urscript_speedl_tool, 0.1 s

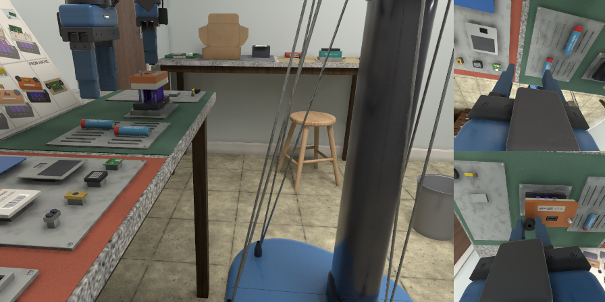R -187 75 871, 0 100 0, 13 0 -99, 24. L -208 95 559, 0 100 0, 9 0 100, 58. Base. Camera 1001, 0 35 94, 100 0 0

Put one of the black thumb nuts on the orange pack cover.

speedl(in_tool([0.004, 0.001, 0.013, 0.00, 0.00, 0.00]), a=5) # right
rq_move(199) # right
speedl(in_tool([0.000, 0.000, 0.000, 0.00, 0.00, 0.00]), a=5) # left
rq_move(97) # left
set_base([0.000, 0.000, 0.00])
